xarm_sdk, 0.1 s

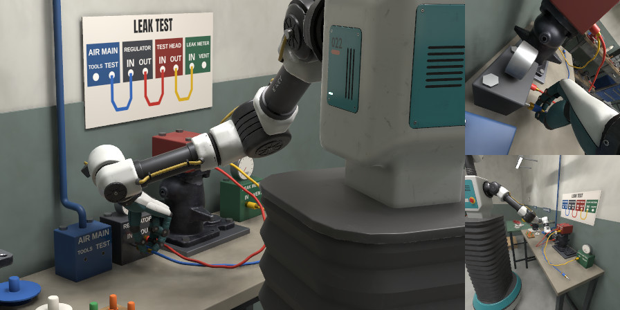R 183 -618 852, -1 1 -100, -93 -37 1, 7, tips 15 34 124, 24 57 126, 6 56 126, -10 43 56, -22 42 51. Base. Camera 564 889 1411, -35 -91 -22, -94 35 1
arm.set_servo_cartesian([182.7, -618.3, 851.9, 179.7, 0.7, -68.4])
arm.set_gripper_position(63)
arm.move_thumb(14.7, 34.2, 124.2)
arm.move_index(24.1, 56.8, 126.2)
arm.move_middle(5.7, 55.9, 125.6)
arm.move_ring(-10.1, 43.2, 55.7)
arm.move_little(-22.0, 42.0, 50.9)
base.move(0.0, 0.0, 0.0)

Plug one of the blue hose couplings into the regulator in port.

arm.set_servo_cartesian([184.5, -622.1, 852.1, 179.7, 0.6, -68.6])
arm.set_gripper_position(0)
arm.move_thumb(22.5, 81.9, 95.1)
arm.move_index(18.0, 30.1, 112.6)
arm.move_middle(4.4, 31.7, 110.7)
arm.move_ring(-10.4, 42.6, 55.7)
arm.move_little(-21.6, 42.0, 50.8)
